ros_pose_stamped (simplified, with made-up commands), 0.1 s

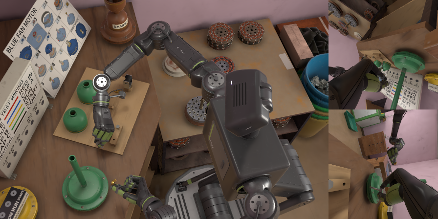R 481 -201 111, 53 45 -72, -36 89 29, 3, tips 15 33 124, 16 57 125, 6 45 62, -10 43 56, -22 41 51. L 451 4 168, 84 -54 -4, 43 62 66, 0, tips 15 -39 125, 16 -54 126, 7 -43 68, -10 -42 60, -22 -40 55. Base. Camera 431 459 1433, -15 -48 -86, -97 25 3
right_pose: {position: {x: 0.4813, y: -0.2014, z: 0.1113}, orientation: {x: -0.126, y: 0.919, z: 0.199, w: 0.317}}
right_gripper: {position: 0.0028}
right_thumb: {thumb_x: 0.0153, thumb_y: 0.0331, thumb_z: 0.1240}
right_index: {index_x: 0.0159, index_y: 0.0569, index_z: 0.1255}
right_middle: {middle_x: 0.0063, middle_y: 0.0449, middle_z: 0.0625}
right_ring: {ring_x: -0.0102, ring_y: 0.0428, ring_z: 0.0558}
right_little: {little_x: -0.0218, little_y: 0.0414, little_z: 0.0511}
left_pose: {position: {x: 0.4506, y: 0.0045, z: 0.1684}, orientation: {x: 0.434, y: 0.575, z: 0.052, w: 0.692}}
left_gripper: {position: 0.0000}
left_thumb: {thumb_x: 0.0150, thumb_y: -0.0390, thumb_z: 0.1252}
left_index: {index_x: 0.0162, index_y: -0.0538, index_z: 0.1262}
left_middle: {middle_x: 0.0066, middle_y: -0.0435, middle_z: 0.0680}
left_ring: {ring_x: -0.0102, ring_y: -0.0418, ring_z: 0.0601}
left_little: {little_x: -0.0216, little_y: -0.0400, little_z: 0.0549}
base: {forward: 0.0000, left: 0.0000, turn_left: 0.000}

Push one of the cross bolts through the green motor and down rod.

right_pose: {position: {x: 0.5277, y: -0.1717, z: 0.1244}, orientation: {x: -0.054, y: 0.948, z: 0.253, w: 0.187}}
right_gripper: {position: 0.0000}
right_thumb: {thumb_x: 0.0163, thumb_y: 0.0444, thumb_z: 0.1206}
right_index: {index_x: 0.0182, index_y: 0.0451, index_z: 0.1214}
right_middle: {middle_x: 0.0062, middle_y: 0.0449, middle_z: 0.0623}
right_ring: {ring_x: -0.0106, ring_y: 0.0434, ring_z: 0.0555}
right_little: {little_x: -0.0215, little_y: 0.0413, little_z: 0.0511}
left_pose: {position: {x: 0.4589, y: 0.0002, z: 0.1620}, orientation: {x: 0.450, y: 0.565, z: 0.064, w: 0.689}}
left_thumb: {thumb_x: 0.0156, thumb_y: -0.0461, thumb_z: 0.1232}
left_index: {index_x: 0.0165, index_y: -0.0505, index_z: 0.1248}
left_middle: {middle_x: 0.0066, middle_y: -0.0434, middle_z: 0.0681}
left_ring: {ring_x: -0.0103, ring_y: -0.0419, ring_z: 0.0600}
left_little: {little_x: -0.0212, little_y: -0.0400, little_z: 0.0551}
base: {forward: 0.0000, left: 0.0001, turn_left: 0.000}
